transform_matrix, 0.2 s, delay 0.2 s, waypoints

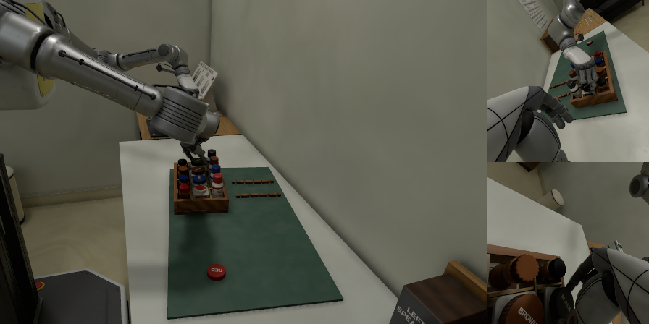R 565 73 90, 35 24 -91, -56 83 0, 28, tips 13 20 134, 16 80 136, 7 47 80, -11 44 71. L 573 310 211, 0 0 -100, -34 94 0, 60, tips 12 -13 134, 26 -89 136, 7 -89 135, -11 -44 71. Base. Camera 310 -1050 636, 33 84 -43, 94 -34 7
right matrix: -0.753 -0.556 0.351 0.565 -0.503 0.831 0.238 0.073 -0.424 0.002 -0.906 0.090; gripper: 0.028; thumb: 0.013 0.020 0.134; index: 0.016 0.080 0.136; middle: 0.007 0.047 0.080; ring: -0.011 0.044 0.071
left matrix: -0.940 -0.340 -0.003 0.573 -0.340 0.940 0.000 0.310 0.003 0.001 -1.000 0.211; gripper: 0.060; thumb: 0.012 -0.013 0.134; index: 0.026 -0.089 0.136; middle: 0.007 -0.089 0.135; ring: -0.011 -0.044 0.071
base: 0.000 0.000 0.000

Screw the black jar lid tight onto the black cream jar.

right matrix: -0.823 -0.419 0.383 0.565 -0.379 0.908 0.178 0.073 -0.423 0.002 -0.906 0.088; gripper: 0.012; thumb: 0.014 0.032 0.132; index: 0.018 0.065 0.133; middle: 0.007 0.047 0.076; ring: -0.011 0.044 0.068
left matrix: -0.937 -0.350 -0.005 0.573 -0.350 0.937 0.003 0.310 0.003 0.004 -1.000 0.211; thumb: 0.013 -0.013 0.134; index: 0.026 -0.089 0.135; middle: 0.006 -0.089 0.135; ring: -0.011 -0.044 0.072
base: 0.000 0.000 -0.001
